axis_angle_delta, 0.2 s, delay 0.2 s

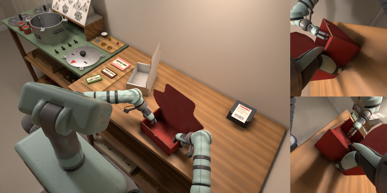R 485 -108 25, 5 -3 -100, 12 99 -3, 4, tips 15 34 103, 23 49 104, 4 51 103. L 505 102 16, 28 -1 -96, 2 100 -1, 5, tips 11 -29 104, 18 -47 104, 4 -48 103. Base. Camera -64 -301 1005, 52 42 -75, 65 -76 4

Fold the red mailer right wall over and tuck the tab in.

right position: 0.0 0.4 -1.1; rotation: 0.24 -0.97 0.03 11.9; gripper: 0.0; thumb: -0.2 0.5 -0.2; index: -0.6 -0.7 -0.3; middle: 0.0 -0.3 -0.1
left position: 0.0 0.1 -0.4; rotation: -0.90 -0.01 -0.44 0.8; gripper: 0.0; thumb: 0.3 -1.0 -0.3; index: 0.0 0.4 -0.2; middle: 0.0 0.2 0.0
base: 0.0 0.0 0.0
